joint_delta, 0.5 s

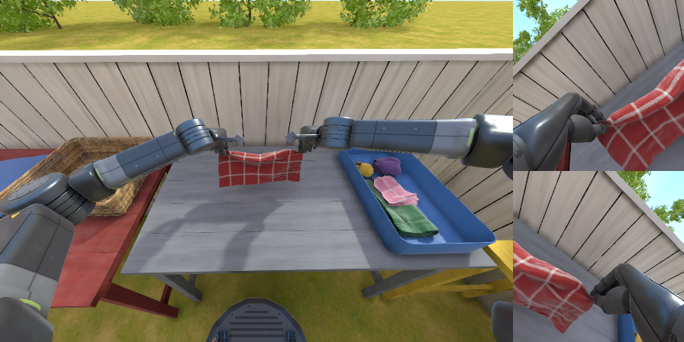R joints 110 42 -116 104 47 -53 81, 589 -169 992, 24 1 -97, 97 5 24, 0, tips 14 46 123, 22 52 126, 4 47 124, -13 47 121, -28 49 109. L joints 76 37 -72 102 34 -73 61, 592 122 982, 24 -2 -97, -97 7 -24, 0, tips 17 -42 125, 23 -56 127, 2 -48 125, -13 -47 121, -28 -49 110. Torso joints 291. Base. Head 0 43. Camera 97 0 1383, 70 0 -71, 0 -100 0

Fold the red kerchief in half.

R517490517501508483499500t506531483i497478490m501493496r500500500l500500500 L524517504512509496498500t503463481i496523489m503509495r500500500l500500500 B500500500
